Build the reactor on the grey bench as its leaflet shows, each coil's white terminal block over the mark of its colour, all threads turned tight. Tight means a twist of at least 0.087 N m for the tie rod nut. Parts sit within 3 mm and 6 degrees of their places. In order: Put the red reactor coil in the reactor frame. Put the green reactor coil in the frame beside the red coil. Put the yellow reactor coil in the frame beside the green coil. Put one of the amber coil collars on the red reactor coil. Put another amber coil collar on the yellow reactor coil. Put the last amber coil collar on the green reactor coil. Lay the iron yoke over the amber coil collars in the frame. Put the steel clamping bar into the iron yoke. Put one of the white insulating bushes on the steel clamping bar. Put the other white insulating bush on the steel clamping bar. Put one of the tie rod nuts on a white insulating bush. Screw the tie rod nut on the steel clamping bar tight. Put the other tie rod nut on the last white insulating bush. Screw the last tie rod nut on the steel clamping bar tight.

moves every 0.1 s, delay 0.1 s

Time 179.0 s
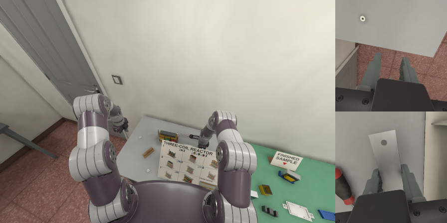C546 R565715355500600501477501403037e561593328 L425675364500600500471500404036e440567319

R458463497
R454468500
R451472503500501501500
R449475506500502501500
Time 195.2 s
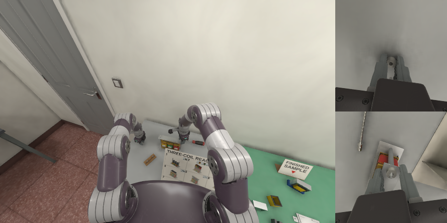C546 R530692361500600500527500404031e538578321 L446726374500600500469500405017e450608338

R531488498500500501495 L532464495
R530497496 L536462495499499500500
R521502496 L536462495
R510502497 L535462496
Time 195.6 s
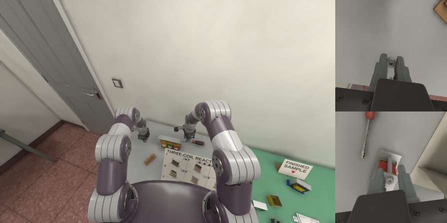C546 R540687361499600500527500404026e544574320 L457712373500600501469500405017e458595336

L535463496
L536463498500499500500
L537463498500497500500
L538464498499495499500
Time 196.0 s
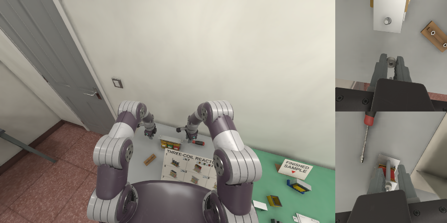C546 R542688360500600500527500404026e546574320 L472697372499600501470501405017e467583331

L536469497499495499500
L531476496
L520485495
L509493497
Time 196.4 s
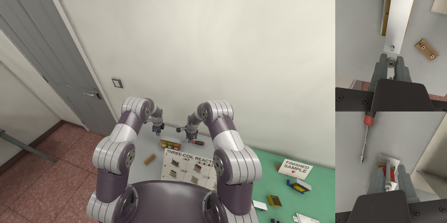C546 R542688360500600500527500404026e545574320 L487683371499600501475500403017e475574325

hold
hold
hold
L500499499
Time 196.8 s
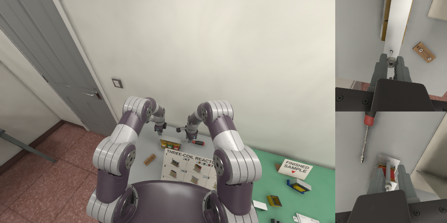C546 R542688360500600500527500404026e546574320 L489682371500600500475500403017e476574325

L500500499
L499506499500499500500
L498512499
L498515499
L499515499
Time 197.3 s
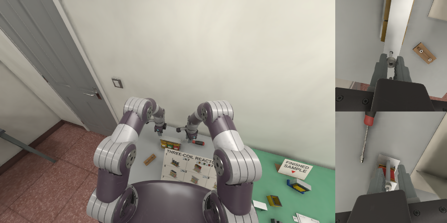C546 R542688360500600500527500404026e546574320 L488685371500600500476500403017e476576326

L500512499
L500509498
L500509498
L500510499
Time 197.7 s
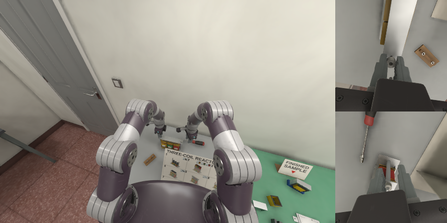C546 R542688360500600500527500404026e546574320 L488690371500600500476500403017e476580328

L500507499
L500505499
L500503499
hold
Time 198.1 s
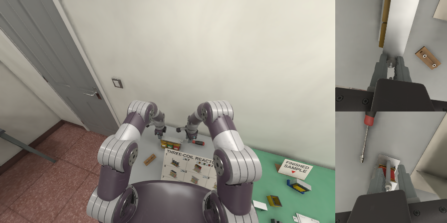C546 R542688360500600500527500404026e546574320 L488694371500600500476500403017e476582329

hold
hold
L500501499500500500514
hold
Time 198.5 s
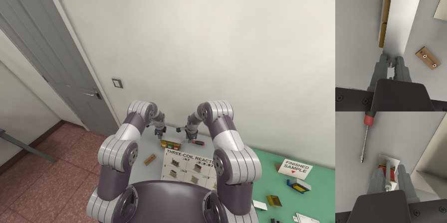C545 R542688360500600500527500404026e546574320 L488694371500600500476500403022e476582329

hold
L500499499
L499493499
L498483499
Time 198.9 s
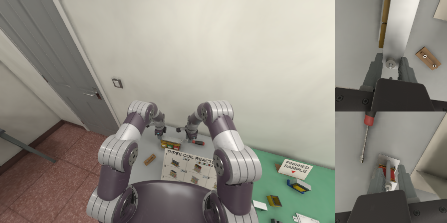C546 R542688360500600500527500404026e546574320 L488694371500600500476500403031e476582329

R493496497500497500500 L487476501500495500500
R482491494501493500500 L468476503500488500500
R469489491501488500500 L452482504500483500500
R457491490500484500500 L445488504500481500500
